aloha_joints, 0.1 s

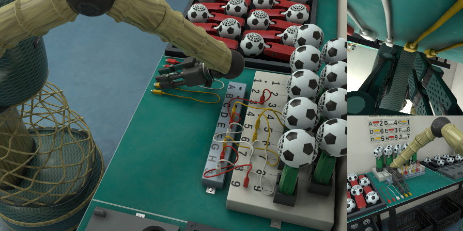R joints 121 9 20 84 3 -101 26, 647 -107 40, -90 17 -41, -19 -98 0, 24. Torso joints 517. Camera 798 -1071 889, -9 68 -73, 100 8 -5
[2.112, 0.161, 0.349, 1.470, 0.052, -1.770, 0.457, 0.21, 0.517]

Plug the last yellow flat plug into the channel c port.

[2.097, 0.159, 0.346, 1.466, 0.047, -1.758, 0.450, 0.21, 0.517]
